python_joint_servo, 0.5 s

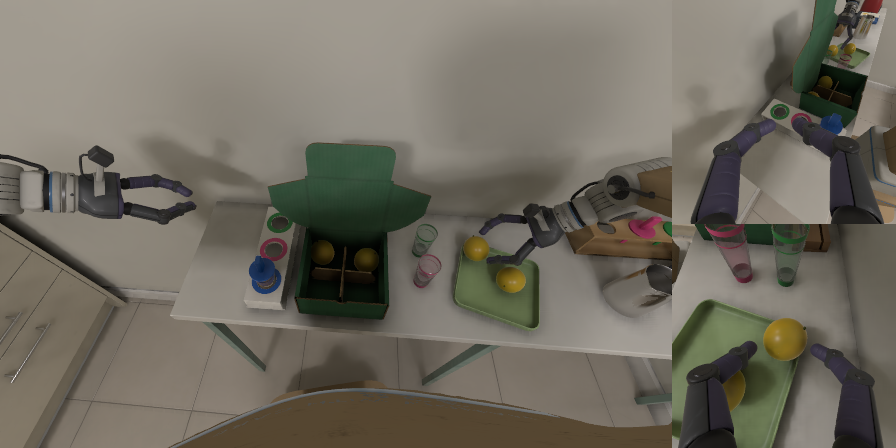R joints 65 54 -105 46 -39 50 108, 405 -424 917, 15 62 -77, 98 -21 2, 63, tips 0 -40 146, 0 39 147. L joints 49 51 -41 87 -62 16 134, 475 215 1106, 29 -79 -54, -94 -34 -1, 18, tips 0 18 146, 0 -17 147. Torso joints 656. Base. Head -8 54. Camera 89 -11 1516, 58 -8 -81, -14 -99 0
right.servo_j([1.126, 0.936, -1.839, 0.809, -0.688, 0.879, 1.887])
right.gripper.move(0.063)
right.move_thumb(0.000, -0.040, 0.146)
right.move_index(0.000, 0.039, 0.147)
left.servo_j([0.848, 0.892, -0.716, 1.527, -1.089, 0.277, 2.343])
left.gripper.move(0.018)
left.move_thumb(0.000, 0.018, 0.146)
left.move_index(0.000, -0.017, 0.147)
torso.move(0.656)
base.move(0.000, 0.000, 0.000)
head.move(-0.137, 0.942)

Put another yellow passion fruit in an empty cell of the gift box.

right.servo_j([1.101, 0.920, -1.819, 0.806, -0.672, 0.861, 1.895])
right.move_index(0.000, 0.040, 0.147)
left.gripper.move(0.019)
left.move_index(0.000, -0.018, 0.147)
